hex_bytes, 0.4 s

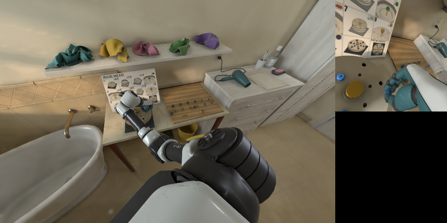R -154 592 544, 0 100 0, 55 0 84, 5, tips 16 37 124, 25 54 126, 6 59 125, -10 42 56, -22 42 51. Base. Head -47 48. Camera 1558, 0 74 67, 100 0 0

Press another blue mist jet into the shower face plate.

9306668D87F37FE84AFFF800800800800800800800800800800800800800800800800800800800800
